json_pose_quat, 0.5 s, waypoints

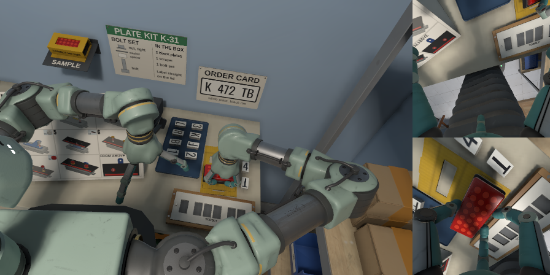R 416 -338 65, 16 -1 -99, -98 9 -16, 54, tips 0 -48 146, 20 20 141, -21 19 142. L 344 -107 193, 0 0 -100, 4 -100 0, 142, tips 0 109 127, 94 -55 130, -94 -55 130. Base. Camera -55 -214 800, 66 -8 -75, -1 -100 9
{"right": {"position": [0.416, -0.338, 0.065], "rotation": [0.057, -0.672, 0.736, -0.057], "gripper": 0.054, "thumb": [0.000, -0.048, 0.146], "index": [0.020, 0.020, 0.141], "middle": [-0.021, 0.019, 0.142]}, "left": {"position": [0.344, -0.107, 0.193], "rotation": [0.000, -1.000, -0.022, -0.001], "gripper": 0.142, "thumb": [0.000, 0.109, 0.127], "index": [0.094, -0.055, 0.130], "middle": [-0.094, -0.055, 0.130]}, "base": [0.000, 0.000, 0.000]}

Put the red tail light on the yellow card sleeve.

{"right": {"position": [0.413, -0.339, 0.029], "rotation": [0.039, -0.673, 0.738, -0.025], "gripper": 0.039, "thumb": [0.000, -0.043, 0.145], "index": [0.019, 0.016, 0.140], "middle": [-0.020, 0.016, 0.141]}, "left": {"position": [0.345, -0.106, 0.193], "rotation": [0.000, -1.000, -0.023, -0.001], "thumb": [0.000, 0.110, 0.126], "index": [0.095, -0.056, 0.128], "middle": [-0.095, -0.056, 0.128]}}
